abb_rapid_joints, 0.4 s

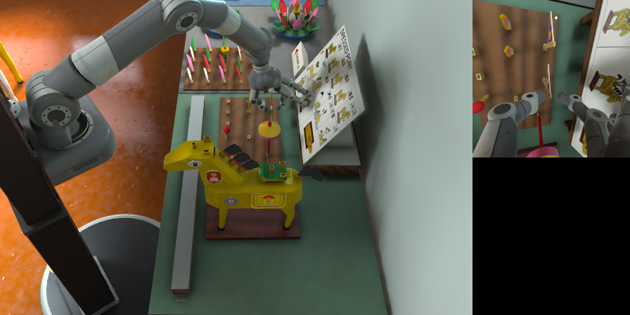R joints 12 59 18 82 -52 43 52, 740 -49 118, 17 -15 -97, 80 -56 22, 23, tips 0 -24 176, 30 124 157, 0 22 178, -30 122 159. Torso joints 825. Base. Camera -23 -949 1266, 35 52 -78, 82 -57 -1
MoveAbsJ [12.4,58.8,17.9,81.9,-52.2,43.0,52.0], vmax, fine, tool0;
g_MoveTo 23.1;
Set_thumb [0.0,-24.3,176.2];
Set_index [30.3,124.4,156.9];
Set_middle [0.0,22.1,178.0];
Set_ring [-30.3,122.4,159.1];
Set_torso [824.7];
Set_base [0.0,0.0,0.0];

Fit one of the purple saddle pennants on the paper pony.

MoveAbsJ [12.2,59.9,17.4,81.6,-52.2,41.7,52.9], vmax, fine, tool0;
g_MoveTo 22.8;
Set_thumb [0.0,-24.2,176.3];
Set_index [30.3,124.3,156.9];
Set_middle [0.0,22.2,177.9];
Set_ring [-30.3,125.1,156.5];
